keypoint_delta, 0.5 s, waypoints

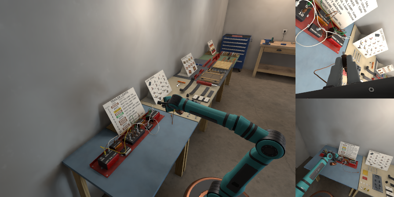R 116 713 1141, -28 59 76, -18 -81 56, 10. Base. Camera 1859, -1 49 87, 100 1 0

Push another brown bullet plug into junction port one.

R472322477554457541539478519 B500500500
